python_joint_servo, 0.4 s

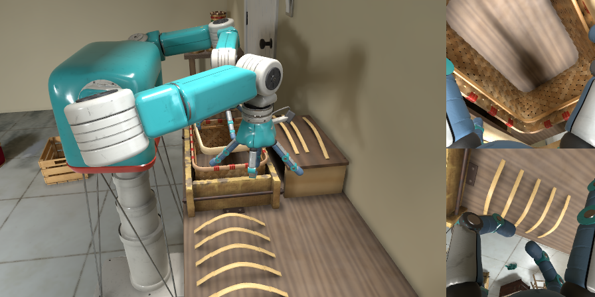R joints 83 96 -69 116 -72 91 -33, 379 -401 231, -1 0 -100, -29 -96 0, 21, tips 0 -17 111, 94 0 111, 0 17 111, -94 0 111. L joints 102 19 -77 98 -81 85 -73, 340 -51 168, 0 0 -100, -99 -14 0, 126, tips 0 85 108, 103 0 102, 0 -88 115, -104 0 101. Torso joints 393. Base. Camera 281 -996 628, 4 87 -49, 100 -7 -3
right.servo_j([1.453, 1.676, -1.198, 2.032, -1.258, 1.593, -0.582])
right.gripper.move(0.021)
right.move_thumb(0.000, -0.017, 0.111)
right.move_index(0.094, 0.000, 0.111)
right.move_middle(0.000, 0.017, 0.111)
right.move_ring(-0.094, 0.000, 0.111)
left.servo_j([1.783, 0.335, -1.340, 1.714, -1.408, 1.481, -1.270])
left.gripper.move(0.126)
left.move_thumb(0.000, 0.085, 0.108)
left.move_index(0.103, 0.000, 0.102)
left.move_middle(0.000, -0.088, 0.115)
left.move_ring(-0.104, 0.000, 0.101)
torso.move(0.393)
base.move(0.000, 0.000, 0.000)

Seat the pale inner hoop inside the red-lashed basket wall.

right.servo_j([1.447, 1.676, -1.200, 2.037, -1.262, 1.586, -0.584])
right.move_thumb(0.000, -0.018, 0.112)
right.move_index(0.097, 0.000, 0.107)
right.move_middle(0.000, 0.018, 0.111)
right.move_ring(-0.097, 0.000, 0.107)
left.servo_j([1.763, 0.296, -1.358, 1.696, -1.445, 1.459, -1.354])
left.move_thumb(0.000, 0.117, 0.075)
left.move_index(0.106, 0.000, 0.099)
left.move_middle(0.000, -0.122, 0.058)
left.move_ring(-0.105, 0.000, 0.098)
